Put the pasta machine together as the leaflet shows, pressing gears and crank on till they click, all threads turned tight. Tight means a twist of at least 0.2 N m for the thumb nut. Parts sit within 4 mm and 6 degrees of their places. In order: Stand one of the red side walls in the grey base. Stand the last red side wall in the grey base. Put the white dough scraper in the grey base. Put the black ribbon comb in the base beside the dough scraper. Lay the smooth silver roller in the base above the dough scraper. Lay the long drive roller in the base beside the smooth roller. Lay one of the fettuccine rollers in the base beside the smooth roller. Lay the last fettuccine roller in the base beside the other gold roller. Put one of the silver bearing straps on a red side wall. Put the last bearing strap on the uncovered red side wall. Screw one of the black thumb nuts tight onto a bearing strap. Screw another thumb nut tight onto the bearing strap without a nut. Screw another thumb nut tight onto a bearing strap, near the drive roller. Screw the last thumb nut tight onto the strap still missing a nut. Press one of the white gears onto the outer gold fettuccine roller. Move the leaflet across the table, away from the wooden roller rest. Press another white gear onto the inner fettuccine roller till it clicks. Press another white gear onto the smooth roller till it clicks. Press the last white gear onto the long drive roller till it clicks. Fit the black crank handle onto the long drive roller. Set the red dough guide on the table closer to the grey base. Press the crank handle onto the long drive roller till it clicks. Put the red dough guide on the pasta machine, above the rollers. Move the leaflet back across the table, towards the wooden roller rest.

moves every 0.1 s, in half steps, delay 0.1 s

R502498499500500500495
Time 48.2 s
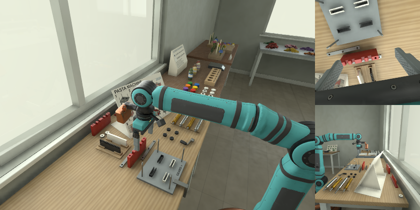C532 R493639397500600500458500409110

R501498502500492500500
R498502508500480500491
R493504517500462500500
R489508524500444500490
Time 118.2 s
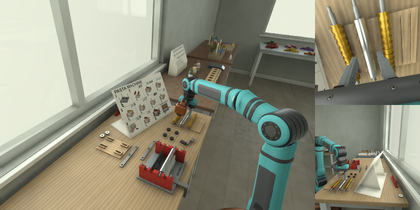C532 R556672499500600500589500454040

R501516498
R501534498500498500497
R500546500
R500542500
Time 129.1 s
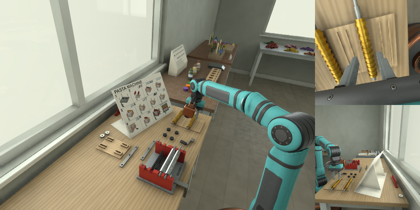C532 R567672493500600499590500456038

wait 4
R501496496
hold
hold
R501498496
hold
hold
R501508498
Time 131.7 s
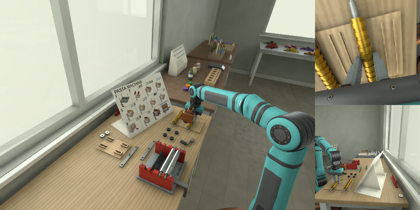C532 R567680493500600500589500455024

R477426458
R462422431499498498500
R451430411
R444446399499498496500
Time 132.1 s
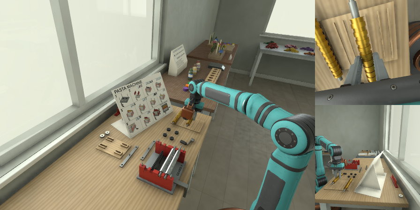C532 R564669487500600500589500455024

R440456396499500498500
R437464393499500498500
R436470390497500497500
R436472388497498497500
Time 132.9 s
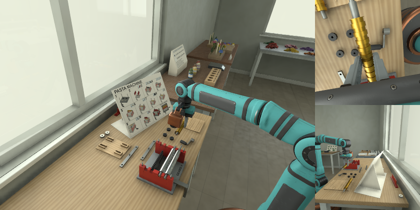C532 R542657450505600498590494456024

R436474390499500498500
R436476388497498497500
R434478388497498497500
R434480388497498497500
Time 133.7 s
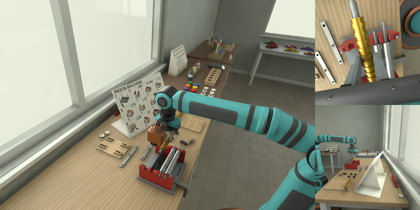C532 R519651411510599497590490457024

R464542438
R481546465498500499500
R492540485
R499524498
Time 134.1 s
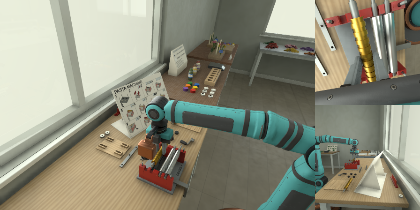C532 R512658398511599496590488458024

hold
hold
hold
hold
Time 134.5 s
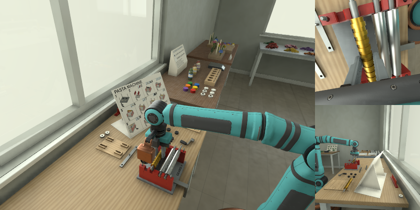C532 R512661398511599495590488458024

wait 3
R502496501
hold
hold
R502498501
R504500501
R504504501
R502506499
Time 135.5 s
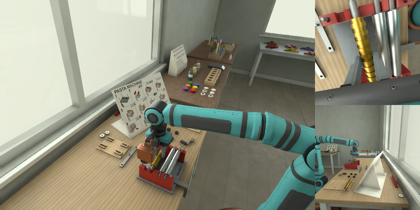C532 R512661398511599495590488458024

R502508499
R501510498
R502510501
R502510499
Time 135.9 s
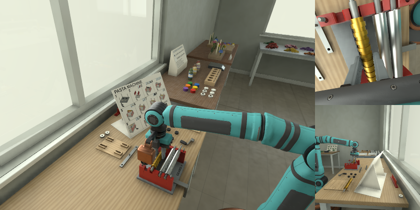C532 R512663398511599495590488458024

R502510499
R502508499
R502506501
hold
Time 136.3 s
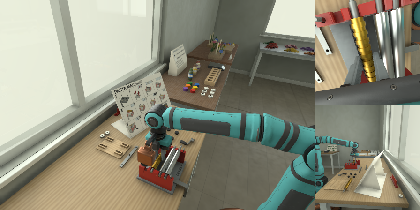C532 R512666398511599495590488458024

hold
R502496501
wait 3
R502498499500500500510
R502498499500500500507
hold
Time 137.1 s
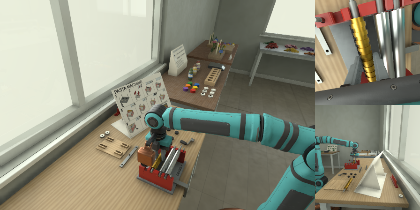C532 R512666398511599495590488458032

R500488500
R498474501
R499454512
R504444524
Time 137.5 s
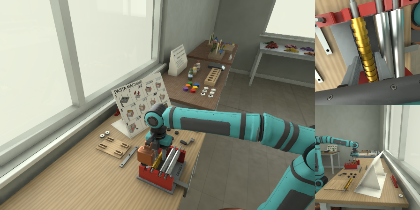C532 R512664398511599495590488458031

R513442556501500502500
R524450584501500502503
R533464609503502505500
R539478619
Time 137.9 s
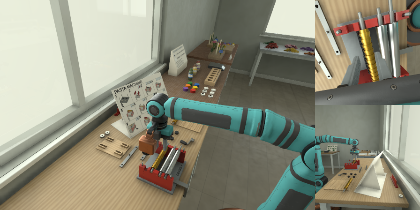C532 R513655407510599495590489458031

R543492625503502503500
R543500625503500503500
R543504625503500503500
R546506623503502503500
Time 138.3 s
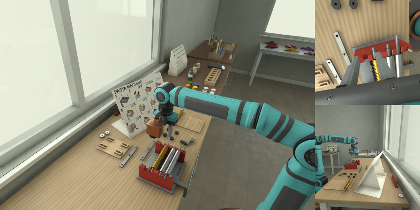C532 R520653428508600496590491457034

R545508625503502503500
R543508625503502503503
R543508625503500503500
R544508623505500504500
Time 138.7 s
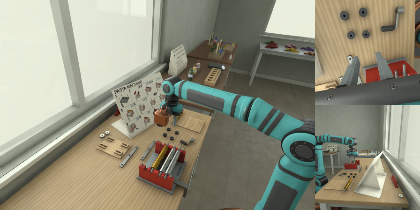C532 R527654450505600497590494456037

R544508623505502504500
R544508623503502503500
R543512625503502503500
R544518623503500503503
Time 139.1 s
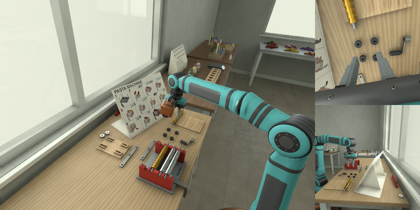C532 R534655472503600498590497456037

R543526618503500503500
R540536613503502503500
R533550597
R525558574
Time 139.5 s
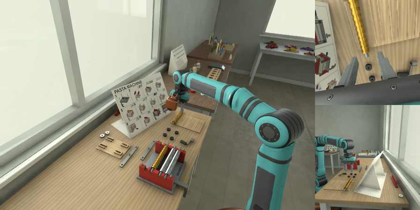C532 R542660494501600499589499455040

R516556540502500501500
R508548517
R503528503
hold
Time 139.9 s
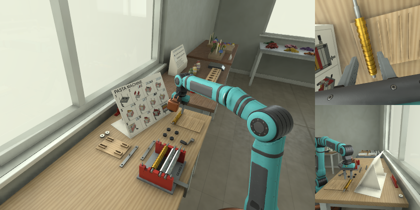C532 R545670504500600500589500455040

hold
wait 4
R499496496
hold
hold
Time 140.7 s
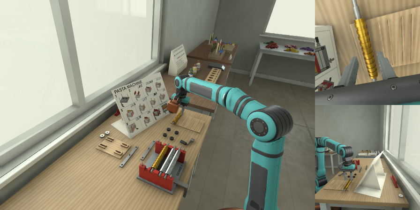C532 R545672504500600500589500455040

R501498496
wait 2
R501514498
R501532498502500501497
R501544498
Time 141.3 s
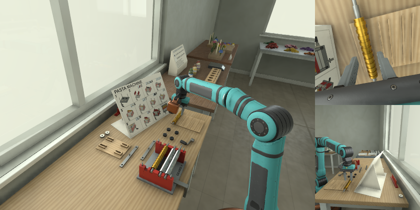C532 R545673504500600500589500455038

R501540496
R501526496
hold
hold
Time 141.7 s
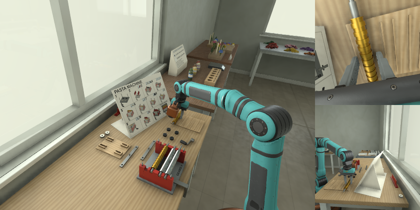C532 R545680504500600501589500455037

R501496498500500500463
hold
hold
hold
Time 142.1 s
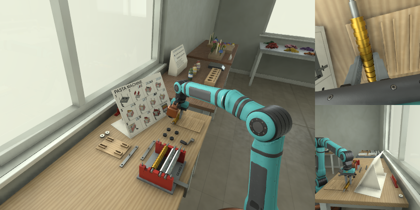C532 R545680504500600501589500455024

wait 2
R501482498
R501462496
R502430492
R502404484498500499500
R501386469499500498500
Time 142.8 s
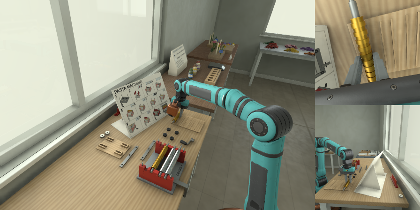C532 R545676504500600500589500455024

R497382451498498493500
R496392426497498489500
R495410407494498486500
R495434395492500485500
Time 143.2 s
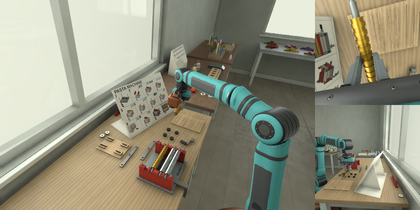C532 R544656497503600499590497456024

R493458392492500485500
R496478405493500488500
R496490420495500490500
R494494419495500490500
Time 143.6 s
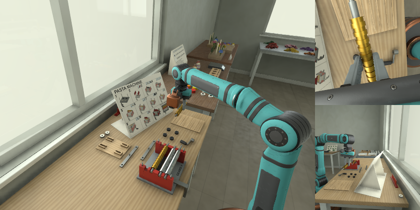C532 R544648479512599495589487456024

R490498405493498488500
R480494386494498486500
R475496376492498483500
R465494374492500485500
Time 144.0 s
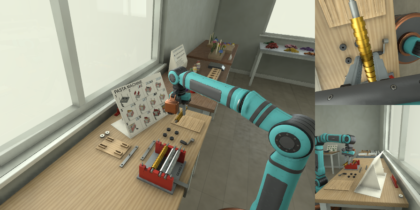C532 R542647463519598492588479457024

R457496375492500485500
R447496379491500487500
R442496384493498488500
R440496396495498490500
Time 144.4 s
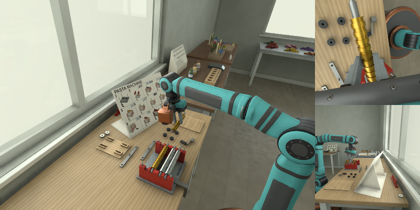C532 R535647441528595488586469459024

R443496409496500493500
R450496427495500495500
R452498441495500496500
R447500437495500495500
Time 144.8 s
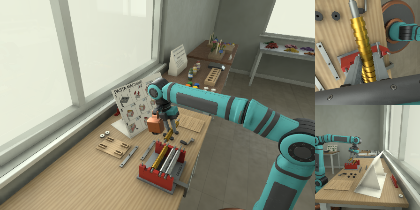C532 R525647425534593486584463460024

R437504424494500492500
R428516409492500485500
R429528407489500480500
R443544423488500476500
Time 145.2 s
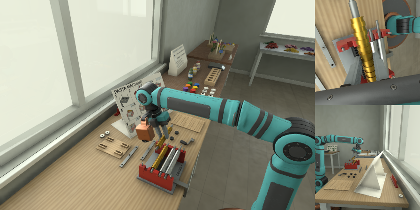C532 R515648412539591483582458462024

R460554445486500475500
R482552470489500480500
R494544486493500488500
R501524496
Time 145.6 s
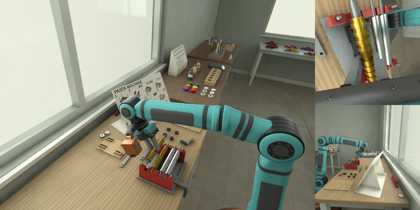C532 R506657401551583477575444465024

R502508499499500498500
hold
hold
hold
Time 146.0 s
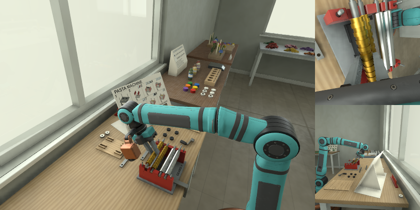C532 R506661400553581476574441466024

hold
R502498501
R501498502
hold
R502496501
hold
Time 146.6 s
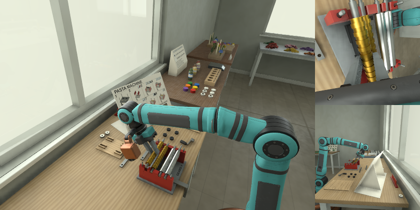C532 R506661401553581476574441466024

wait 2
R502500501499500498500
R502502499
R502506501
R502508499501500498500
R502510501
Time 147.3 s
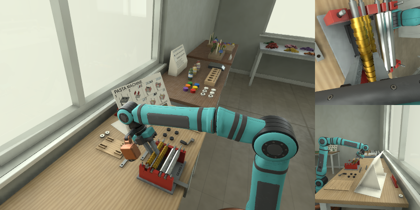C532 R506662401554580475573440466024

R502510499
R500510500
R502510499
R502510501
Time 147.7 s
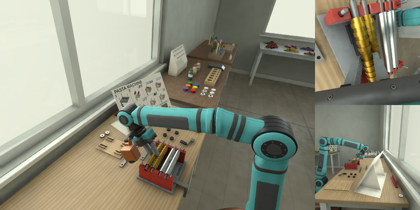C532 R507664401555580475572440466024

R502506499
hold
hold
R502496501
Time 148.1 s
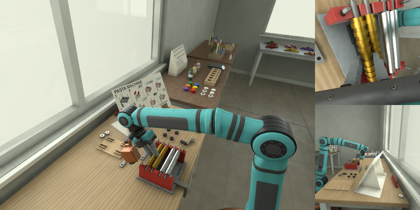C532 R507666401555580475572440466024

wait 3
R501498498500500500510
R501498498500500500507
hold
R495490503
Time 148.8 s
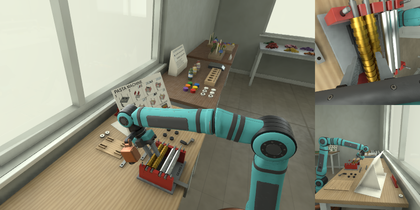C532 R507665401555580475573440466031

R488480507
R471466515504500509500
R455458520510500522500
R433460531516500538500
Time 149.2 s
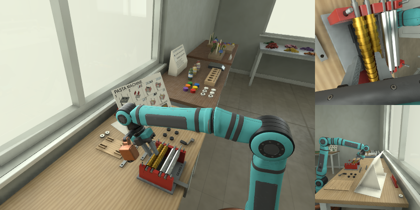C532 R504663402554581476573441466031

R416474538522500548503
R413494542522500548500
R423508536521500543500
R430526534520500541500
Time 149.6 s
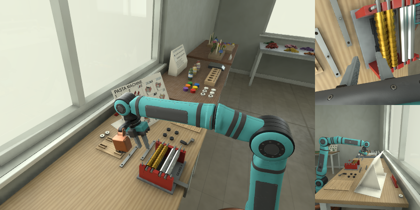C532 R491658408532593485585465461034

R427542535519500543500
R432560533518500538500
R445574526514500531503
R466570515511500520500
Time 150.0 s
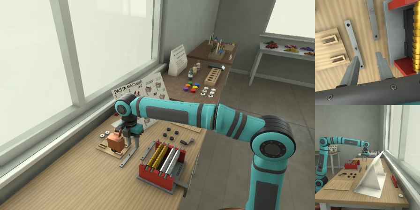C532 R478665414509600496590490458034

R485558508
R496534501
hold
hold
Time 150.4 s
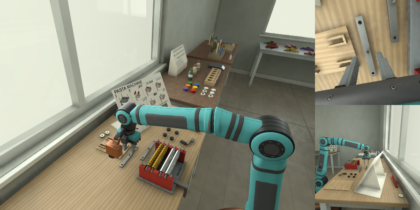C532 R473675416500600500591500458037

R502498501499500502500
hold
hold
R502498499
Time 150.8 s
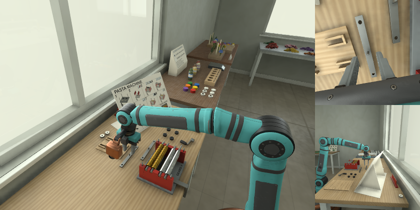C532 R473676416500600500591500458037

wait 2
R502516499500500500495
R502532499500500500491
R502544499
R502540499
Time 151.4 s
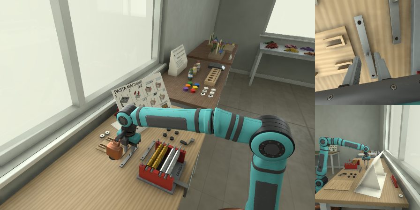C532 R473679416500600500591500458028

R502526499
hold
hold
R502496501500498500472
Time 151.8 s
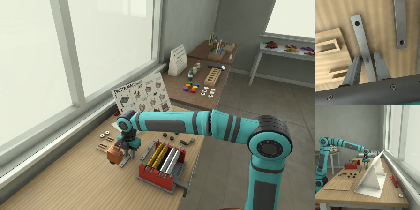C532 R473684416500600500591500458028

hold
hold
hold
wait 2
R502482501500502500500
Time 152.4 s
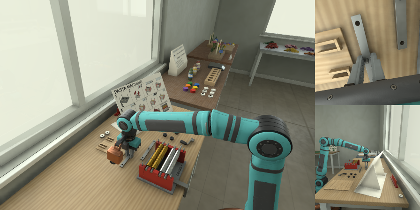C532 R473684416500600500591500458015

R505464504500504500500
R519446520500514500500
R533440537500526500500
R542450549500532500500
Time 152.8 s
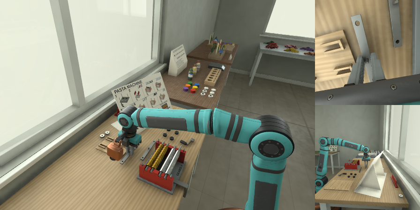C532 R475678418500600500589500454015

R541464553500534500500
R546472557500538500500
R555472562502546501500
R573464566502558501500
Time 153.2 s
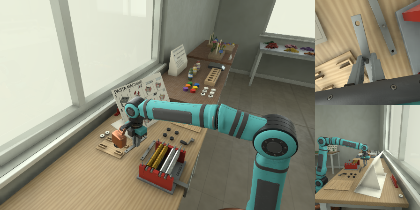C532 R482672428500600500576500435015

R583460565502568501500
R590454555500574500500
R592452535500576500500
R593448504500576500500
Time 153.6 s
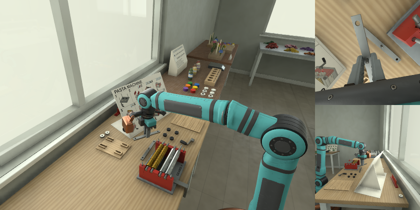C532 R496666439499600500544500410015

R591446472501576498500
R585444441501574498500
R580446417501570498500
R573450406500564500500
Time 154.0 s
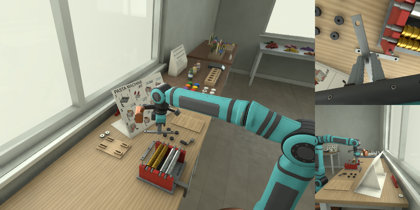C532 R512657434500600500498500400015

R569460405500558500500
R557480423500548500500
R544500442500538500500
R524520465500522500500
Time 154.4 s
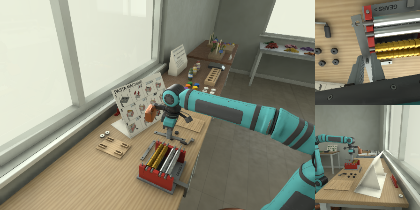C532 R524651419500600500465500406015

R511528482
R504522495
R502510499
hold
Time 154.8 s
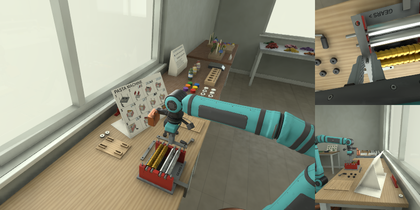C532 R526656416500600500458500409015

hold
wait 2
R501500498
R500502500500502500500
R500506500
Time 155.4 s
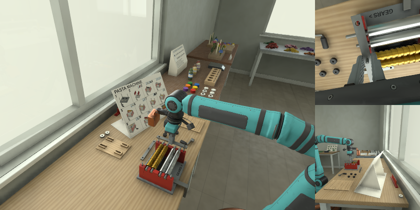C532 R526656416500600500458500409015

R500506500
R501508498
R501508498
R501508498
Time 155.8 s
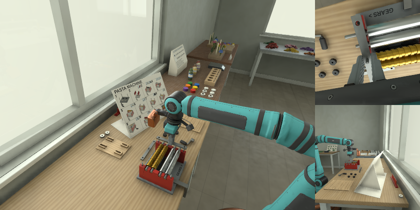C532 R525657416500600500458500409015

R502508499
R502508499
R502508499
R502506501
